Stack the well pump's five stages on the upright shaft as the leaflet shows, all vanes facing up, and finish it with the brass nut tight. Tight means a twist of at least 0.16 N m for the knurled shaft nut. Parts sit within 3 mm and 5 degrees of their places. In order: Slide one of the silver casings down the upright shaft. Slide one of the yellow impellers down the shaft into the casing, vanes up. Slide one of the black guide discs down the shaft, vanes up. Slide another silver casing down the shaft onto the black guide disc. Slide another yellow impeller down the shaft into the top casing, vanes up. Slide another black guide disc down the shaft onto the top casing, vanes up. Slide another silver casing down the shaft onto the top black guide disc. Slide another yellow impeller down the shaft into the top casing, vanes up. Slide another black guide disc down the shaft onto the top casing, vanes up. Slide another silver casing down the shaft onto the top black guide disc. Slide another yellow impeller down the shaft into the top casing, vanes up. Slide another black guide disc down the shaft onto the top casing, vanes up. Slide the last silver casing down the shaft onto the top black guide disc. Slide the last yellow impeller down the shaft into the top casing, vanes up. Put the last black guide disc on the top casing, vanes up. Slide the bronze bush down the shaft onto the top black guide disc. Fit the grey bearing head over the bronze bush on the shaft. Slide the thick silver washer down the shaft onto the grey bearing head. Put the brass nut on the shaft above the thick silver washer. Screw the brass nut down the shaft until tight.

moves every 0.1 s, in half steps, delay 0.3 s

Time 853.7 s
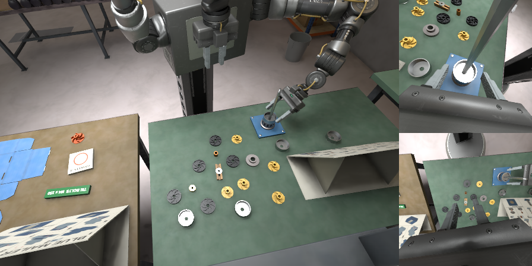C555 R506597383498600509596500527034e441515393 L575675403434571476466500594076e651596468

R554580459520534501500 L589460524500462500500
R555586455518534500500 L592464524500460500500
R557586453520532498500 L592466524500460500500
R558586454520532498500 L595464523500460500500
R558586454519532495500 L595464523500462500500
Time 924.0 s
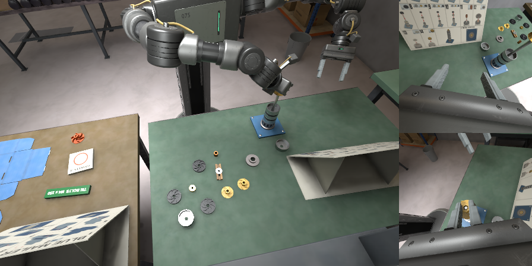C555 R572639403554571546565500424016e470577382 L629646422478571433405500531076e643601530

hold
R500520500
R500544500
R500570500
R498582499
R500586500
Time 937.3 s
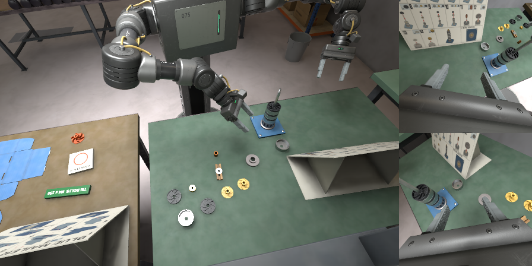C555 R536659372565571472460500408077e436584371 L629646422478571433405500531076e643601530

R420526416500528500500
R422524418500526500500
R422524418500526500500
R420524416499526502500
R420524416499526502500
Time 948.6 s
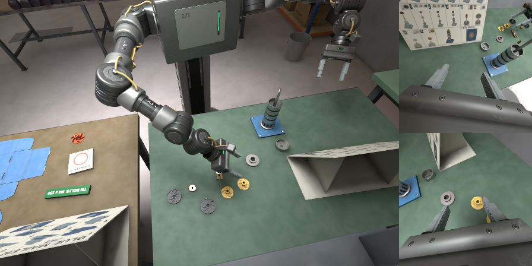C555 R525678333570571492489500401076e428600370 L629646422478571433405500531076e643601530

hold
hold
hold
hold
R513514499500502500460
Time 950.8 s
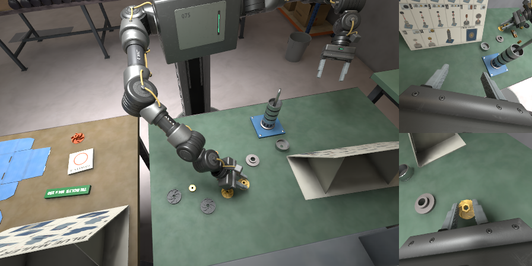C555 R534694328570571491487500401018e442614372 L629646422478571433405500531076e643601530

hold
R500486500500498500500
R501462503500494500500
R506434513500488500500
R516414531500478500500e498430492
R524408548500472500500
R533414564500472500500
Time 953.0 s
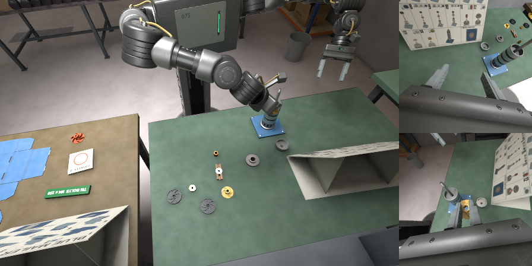C555 R562634383561571536551500414016e459569379 L629646422478571433405500531076e643602530

R527516555500486500500
R513526527501492498500
R504516509
hold
hold
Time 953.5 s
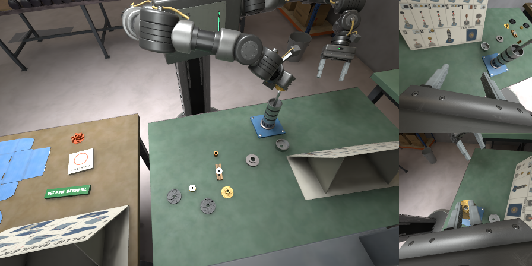C555 R571631402554571545564500423016e469568384 L629646422478571433405500531076e643602530

hold
R502506504
R503512507
R503520507
R501522503
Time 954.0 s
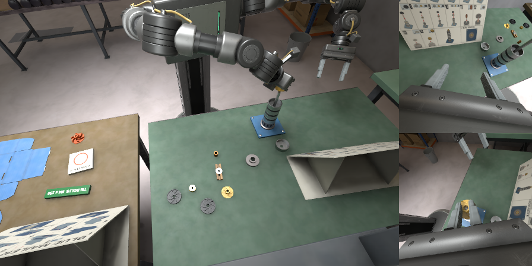C555 R572632402554570545564500423016e469569384 L629646422478571433405500531076e643602530

R499524502
R500520500
R500516500
R500512500
R498510499
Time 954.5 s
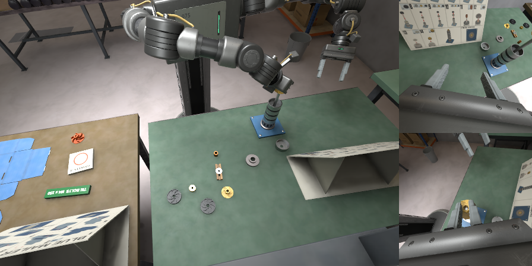C555 R572637403554571546564500423016e470572383 L629646422478571433405500531076e643602530

R498508499
hold
hold
hold
R499516502
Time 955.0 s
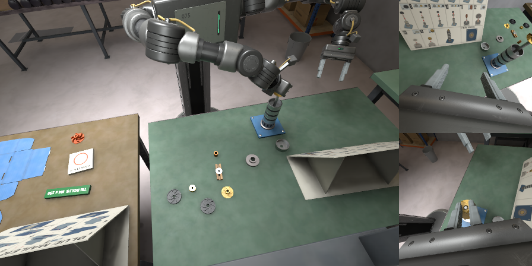C555 R572640403554570546564500423016e470574383 L629646422478571433405500531076e643602530

R500532500
R500552500
R500560500
R499562502
R500554500
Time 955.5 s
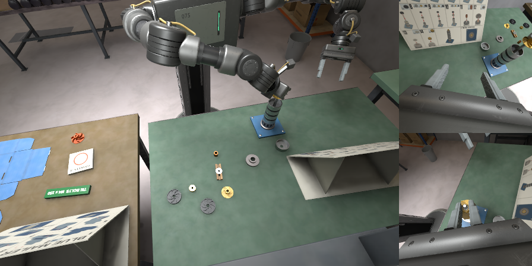C555 R572645403554570546564500423016e471577382 L629646422478571433405500531076e643602530

R500540500
R500528500
R500514500
R500506500
hold
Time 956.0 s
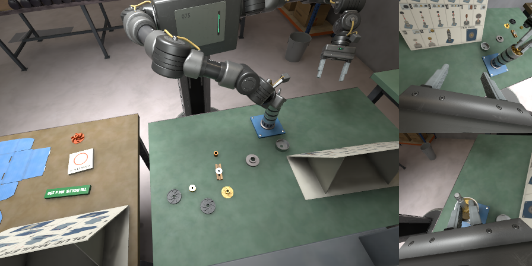C555 R572657403554570546564500423016e473585382 L629646422478571433405500531076e643602530

hold
hold
R499500502499500502510
R499500502499500502507
hold
hold
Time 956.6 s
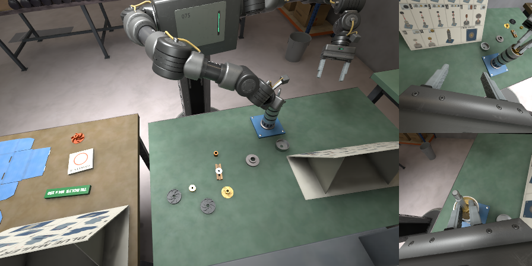C555 R572658403554570546564500423016e473586382 L629646422478571433405500531076e643602530

hold
hold
R493490493500502500500
R480470483500506500500e475472491
R461456464501512498500e448460481
R441458444501518498500e429464474
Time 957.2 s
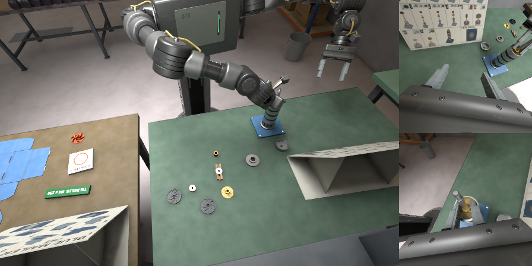C555 R572658403554571545564500423023e473585382 L629646422478571433405500531076e643602530

R428474426500522500500e415478470
R422494418500524500500e412492470
R423512416500524500500
R425522417500522500500
R426526418500520500500
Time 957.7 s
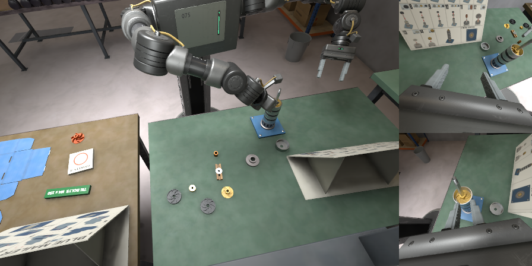C555 R560650391560571537553500415023e455578376 L629646422478571433405500531076e643601530

R425530417500520500500
R425532417500518500500
R426532418500518500500
R426532418500520500500
R426532418500520500500
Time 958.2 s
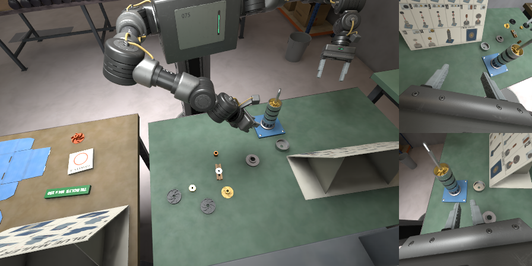C555 R541656370566570526536500407023e436582371 L629646422478571433405500531076e643601530

R426530418500520500500
R426530415499520502500
R425532417500518500500
R425532417500518500500
R425532417500518500500
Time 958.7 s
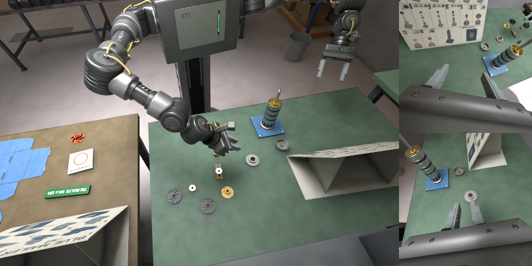C555 R522664349570570514520500402023e422588370 L629646422478571433405500531076e643601530

R426532415500518500500
R428534416500518500500
R426536418499518502500
R430536420499518502500
R433540422500520500500
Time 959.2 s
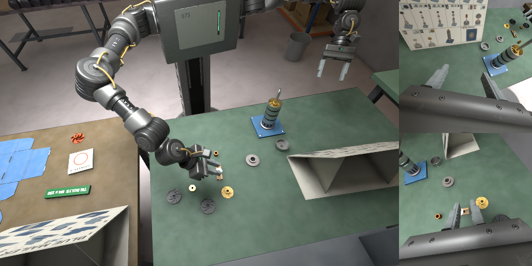C555 R504672328571570504505500400023e414595370 L629646422478571433405500531076e643601530

R449544435500520500500
R472546454500516500500
R492536476500510500500
R501520491
hold
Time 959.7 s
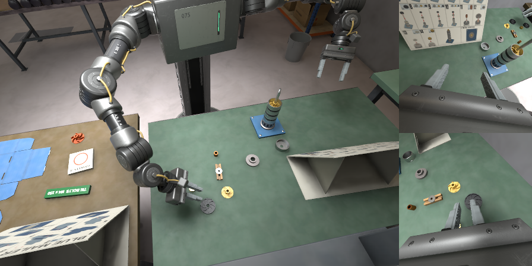C555 R488682310570571493489500401023e415606371 L629646422478571433405500531076e643601530

R500498500497502501500
hold
hold
R510510499500500500540
R520522498500500500540
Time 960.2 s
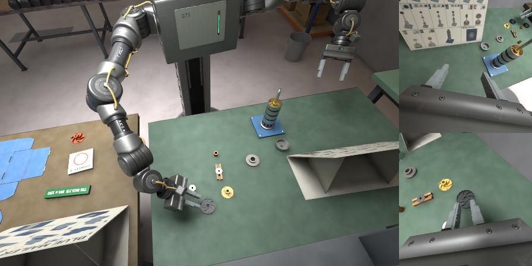C555 R488686308570571490486500401023e415608371 L629646422478571433405500531076e643601530

R527528498501500498540
R524524499500500500540
R522520499500500500532
R517516499
R513516499
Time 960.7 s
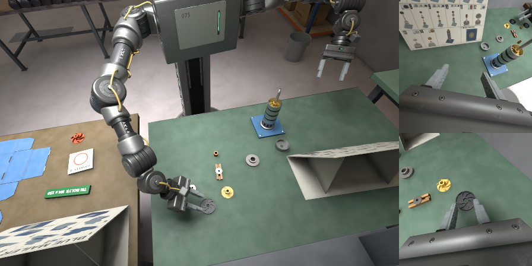C555 R492690307570571490486500401052e421612371 L629646422478571433405500531076e643601530

R511512498
R514514497
R515516498
R512512500
hold
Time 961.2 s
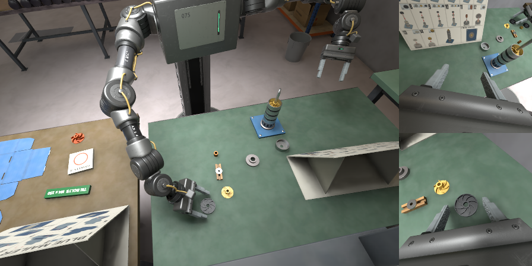C555 R495694307570571490486500401077e426616371 L629646422478571433405500531076e643601530

hold
R498498499
hold
R500500500500500500460
R500500500500500500460
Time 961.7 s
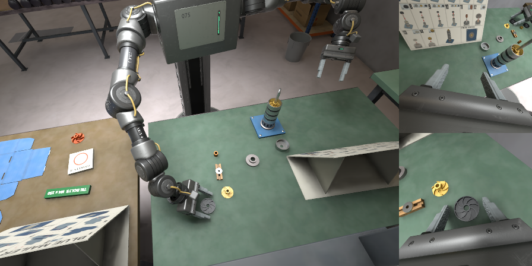C555 R497696307570571490486500401077e428617372 L629646422478571433405500531076e643601530

R500500500500500500460
R500500500500500500460
R500500500500500500490
R500500500500500500490
R502486501500498500490
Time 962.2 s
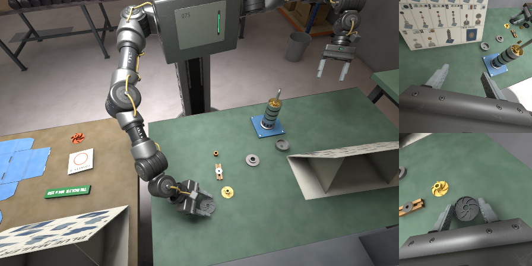C555 R497695307570571490486500401058e428617372 L629646422478571433405500531076e643601530

R504458505500496500500
R513430517500494500500
R528414539500490500500
R545414559500486500500
R556424573500486500500e485424493
R561434579502488501500
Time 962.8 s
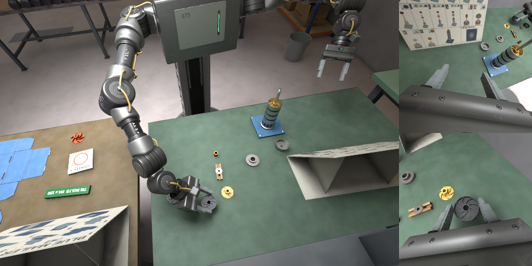C555 R500684310570571492489500401058e423607370 L629646422478571433405500531076e643601530

R564440583502490501500
R567442585501488498500
R564446586501488498500
R567446585500490500500
R567444585500490500500
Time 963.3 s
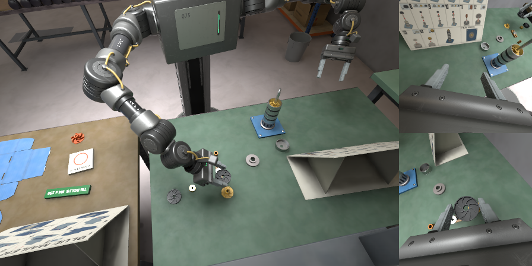C555 R515667330571571499500500400058e422591370 L629646422478571433405500531076e643601530

R569444586500490500500
R566446587502490501500
R564446586502490501500
R565446584500490500500
R567446585500488500500
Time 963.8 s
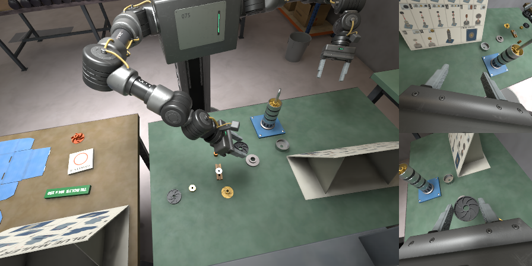C555 R532654351570571505508500400058e428581371 L629646422478571433405500531076e643601530

R567446585500490500500e552458514
R566446587501490498500e556460516
R566448587501492498500e556460519
R568448588500490500500
R568452588500490500500
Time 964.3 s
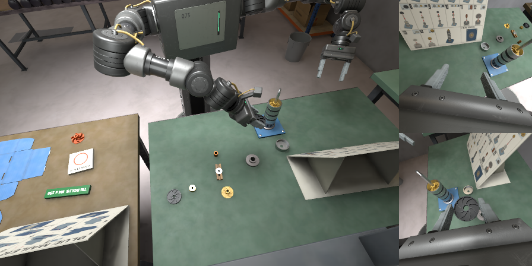C555 R549640372570571512516500401058e440572374 L629646422478571433405500531076e643601530

R569462589500490500500
R569476589500490500500
R561496576500492500500
R541520555501494498500
R523526531
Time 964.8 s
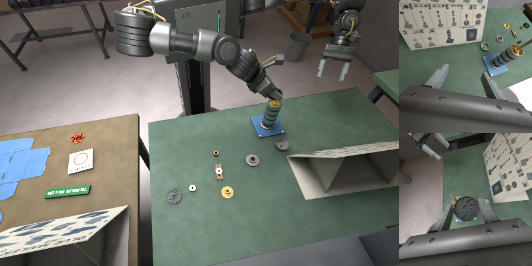C555 R566630394568571517525500403058e457564380 L629646422478571433405500531076e643601530

R505516510
R499504502
hold
hold
R503504502
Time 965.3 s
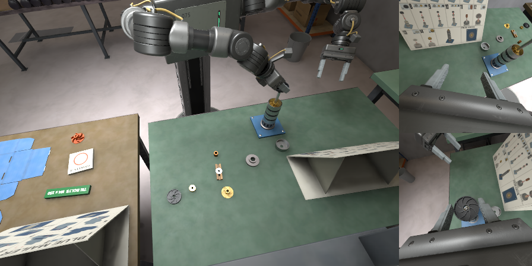C555 R572634402568570520527500404058e464567382 L629646422478571433405500531076e643601530

R505508503
R503516502
R502522501
R500528500
R498532499
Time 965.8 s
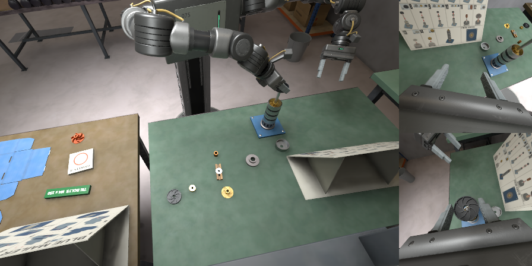C555 R572635403568570520527500404058e465568382 L629646422478571433405500531076e643601530

R498540499
R497546501
R500556500
R500558500e511532498
R500552500e510526499
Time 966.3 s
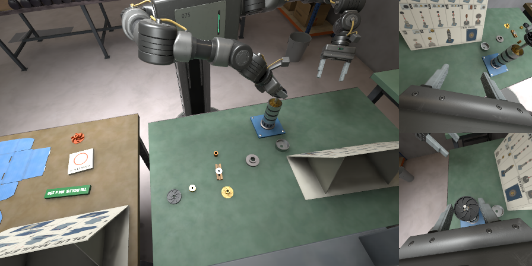C555 R572645403568570520527500404058e466575380 L629646422478571433405500531076e643601530

R500536500e506520499
R499518502e506516499
Re503508499
hold
hold
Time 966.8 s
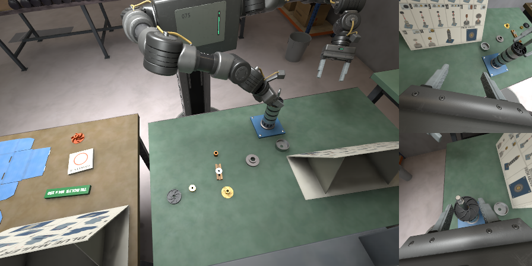C555 R573655402568570520527500404058e468581380 L629646422478571433405500531076e643601530

R500500500499500502518
hold
R500500500500500500500
hold
R488488497 L496504491504494498500
R471468493500502500500 L492510476512480496500
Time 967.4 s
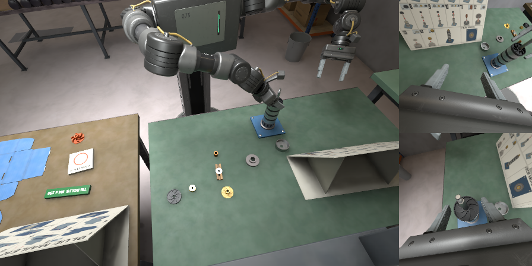C555 R573655403568571519527500404076e468581380 L629646422478571433405500531076e643601530

R446452485500506500500 L482518453518472495500
R420450478500510500500 L474526429519468496500
R399456472500510500500 L466534415518470497500
R389466473500510500500 L461536409518470497500
R387476473500508500500e388472486 L456538413517470499500e487446338
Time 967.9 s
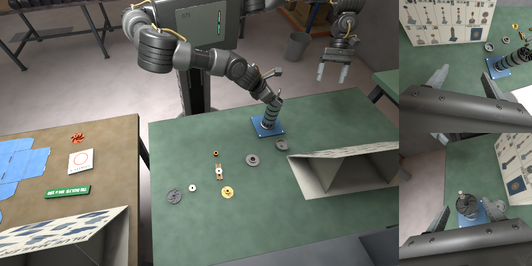C555 R565649401568571517525500403076e458575377 L627649415488577437402500518076e646594516

R386482475500508500500e382474492 L449540416517470499500
R385486477502508501500e383482497 L442540423518472502500
R385488477502508501500e382490503 L433540429518472502500
R382490477500508500500e375494511 L424540437518472502500
R382492477500506500500e372498519 L417542445518472502500
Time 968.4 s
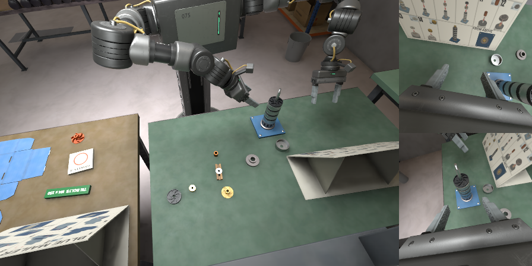C555 R538642394570570511517499401076e430568374 L616658394504586449400500492076e643582476

R381492479502506501500e374502527 L411540453517472503500
R382492480502506501500e373504536 L409540461514474504500
R383492483499506502500e375508544 L409544468513474506500
R383492483499506502500e374512553 L413550473515474507500
R382492484500508500500e375518563 L429554481513476506500
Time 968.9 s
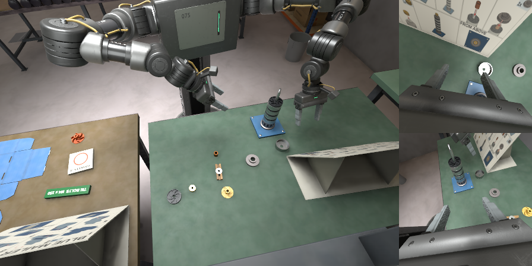C555 R509639389571570507510500401076e398568379 L596669379512593464405500468076e624580442

R383494487502508501500e380524571 L456552487510484504500
R382494489502506501500e385528581 L483540494505490503500
R385492491502506501500
R384490493499506502500
R381492493499506502500 L500498500500500500500
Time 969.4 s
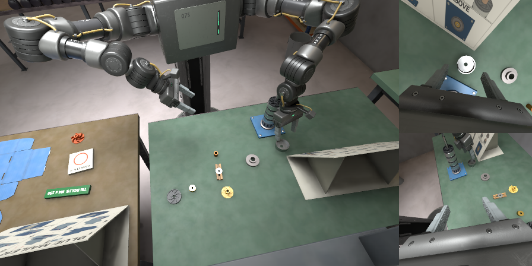C555 R479637385571570503504500400076e367573396 L579681374513596477413500451076e609587427

R380494495500506500500
R380494495502508501500
R383492497501508503500
R384490500501506503500
R383492502502506501500
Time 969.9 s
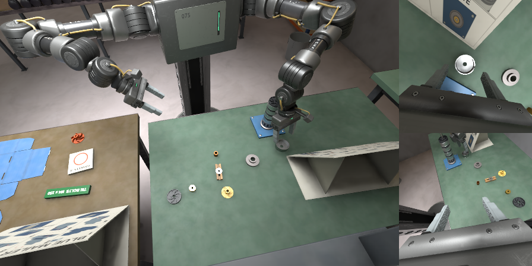C555 R450635383571570498498500400076e345587420 L579683374513597477413500450076e609588427

R382492503502506501500
R382492503502506501500
R383492506501506503500
R391494507501506503500e490516541
R413494506e493492538
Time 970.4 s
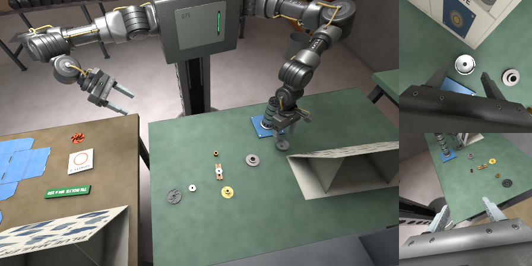C555 R420633384571570494492500400076e337604439 L579683374513597477413500450076e609588427

R427494506501502503500e492470535
R433494505501504503500e491460537
R429494504e493452538
R422496507500504500500e493448541
R416494509500504500500e496444536
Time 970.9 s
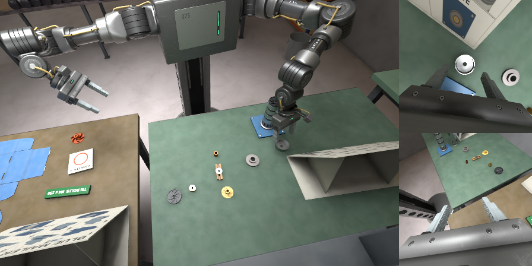C555 R397631385570570491488500401076e334602449 L579682374513597477413500450076e609588427

R404492510500506500500e500432533
R394494514502506501500e503428525
R389492515500508500500e509420515
R392494514500508500500e515412507
R410494512499508502500e517422496
